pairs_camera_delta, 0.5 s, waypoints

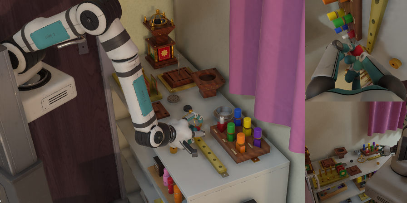R 151 106 1674, 64 1 77, -77 -3 64, 21, tips 0 -18 146, -22 7 87, -9 -14 111, -12 18 146, -39 -13 146. Base. Camera 1115, -8 -83 -55

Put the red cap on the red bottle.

position x=+80 y=-63 z=+43 rotation rx=+1.8 ry=-3.3 rz=-4.3 grip=-4 thumb thumb_x=+0 thumb_y=+4 thumb_z=-2 index index_x=+1 index_y=-1 index_z=+6 middle middle_x=-2 middle_y=-2 middle_z=-7 ring ring_x=+1 ring_y=-5 ring_z=-2 little little_x=+0 little_y=+0 little_z=+0 | base forward=+0 left=+0 turn_left=+0.0
